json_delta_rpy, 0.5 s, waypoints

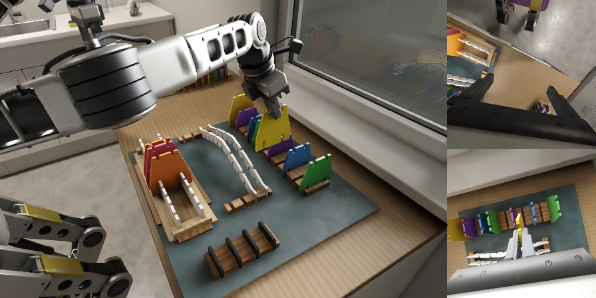R 618 -365 195, 37 -9 -92, -21 -98 0, 5. L 391 103 294, 0 0 -100, 0 100 0, 110. Base. Camera 179 -728 528, 48 63 -61, 77 -64 -5

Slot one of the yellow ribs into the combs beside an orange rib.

{"right": {"position": {"x": -187.9, "y": 66.0, "z": -8.6}, "rotation": {"roll": 0.3, "pitch": 0.4, "yaw": 0.0}, "grip": 0.00}, "left": {"position": {"x": -0.1, "y": 0.1, "z": 0.1}, "rotation": {"roll": 0.0, "pitch": -0.1, "yaw": 0.0}}, "base": {"forward": -0.1, "left": 0.0, "turn_left": 0.0}}
